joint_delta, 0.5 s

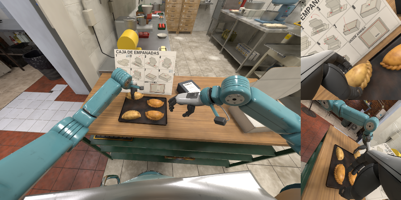R joints 34 57 -33 137 66 -68 5, 368 -158 172, 7 8 -99, 57 82 11, 45, tips 15 17 124, 21 76 126, 5 77 125. L joints 52 8 -45 80 19 -82 34, 575 57 86, -7 1 -100, -99 15 7, 43, tips 15 -17 124, 21 -75 125, 4 -75 125. Torso joints 386. Base. Camera 121 -7 558, 65 -6 -76, -9 -100 0

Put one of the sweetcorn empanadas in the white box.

R500500500500500500500499t500500500i500500500m500499500 L438658550798654438397486t500492499i500505499m500502499
